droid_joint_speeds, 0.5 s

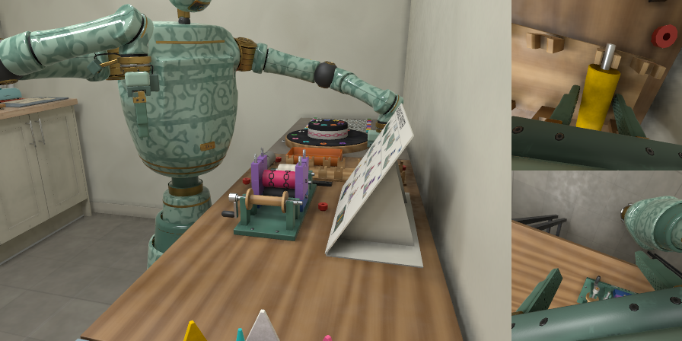R joints 99 76 -77 128 -125 126 -56, 363 -330 260, 0 0 -100, -90 43 0, 110. L joints 78 46 -85 62 109 -89 -18, 567 398 35, 0 0 -100, 86 50 0, 50. Torso joints 320. Base. Camera 1169 -743 424, -69 65 -30, 69 72 -3

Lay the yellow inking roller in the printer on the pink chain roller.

[0.00, 0.00, 0.00, 0.00, 0.00, 0.00, 0.00, 0.00, 0.00, 0.00, 0.00, 0.00, 0.00, 0.00, 0.00, 0.73, 0.000, 0.000, 0.000, 0.000]
